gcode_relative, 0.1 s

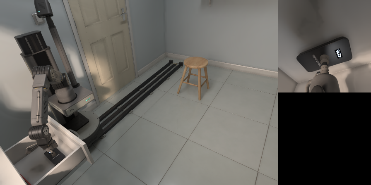R 498 -356 606, 0 0 -100, -99 16 0, 40. Base. Camera 1324 -442 1408, -57 59 -57, 77 63 -11

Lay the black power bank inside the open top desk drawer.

G91 G1 X0.0 Y0.0 Z1.0
